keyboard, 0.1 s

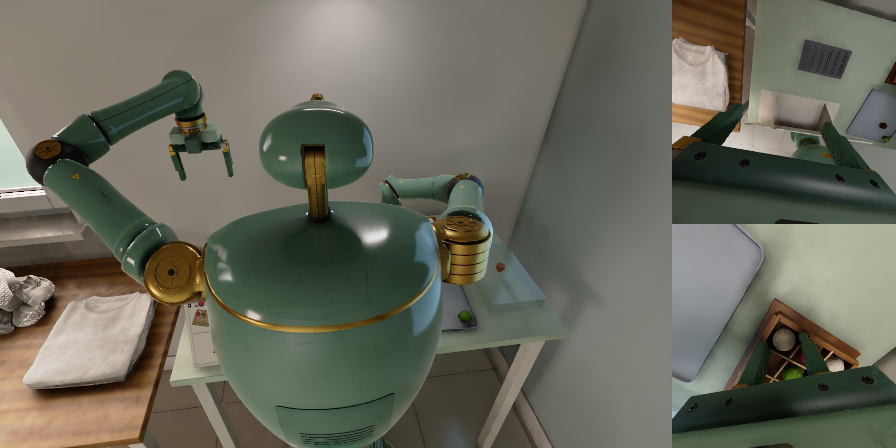R 157 839 1001, 0 100 0, -81 0 59, 42. L -348 458 830, 0 100 0, 100 0 9, 110. Base. Camera 891, -2 61 79, 100 3 0

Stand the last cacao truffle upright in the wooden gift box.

R> d4 r9 s8
